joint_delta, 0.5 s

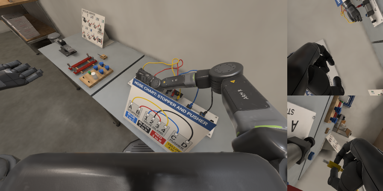R joints 80 19 -120 82 -33 -36 51, 620 6 123, 95 -6 -31, 6 100 0, 2, tips 18 35 106, 19 58 108, 7 45 63, -10 43 56, -22 42 51. L joints 70 117 -80 114 2 40 7, 373 450 367, 96 -2 -28, 0 100 -6, 16, tips 17 -26 106, 17 -69 108, 6 -44 74, -10 -40 66, -21 -39 60. Torso joints 340. Base. Head 0 56. Camera 68 2 639, 55 0 -84, 0 -100 0

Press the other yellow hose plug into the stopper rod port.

R486500504489484503507498t501519488i504480485m500500500r500500500l500500500 L500500500500500500500499t500500500i500500500m500500500r500500500l499500500 B500500500 E500499
